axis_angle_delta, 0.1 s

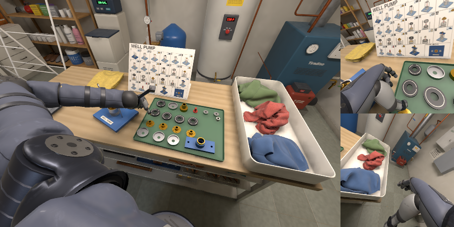R 516 -325 274, 0 0 -100, 100 0 0, 96, tips 15 -12 123, 21 106 124, 4 106 125, -13 107 122, -28 104 102. L 472 454 59, 31 -21 -93, -55 -83 0, 45, tips 15 -5 124, 15 -88 126, 6 -43 74, -10 -40 66, -21 -39 59. Base. Head 36 47. Camera 115 47 585, 55 40 -73, 59 -81 0

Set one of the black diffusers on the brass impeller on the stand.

right position: 0.0 0.0 0.0
left position: 0.4 -0.2 -0.3; gripper: 4.5; thumb: 0.0 0.0 0.0; index: 0.0 -0.1 0.0; middle: 0.0 0.0 0.0; ring: 0.0 0.0 0.0; little: 0.0 0.0 0.0
base: 0.0 0.0 0.0
head: -0.1 0.0
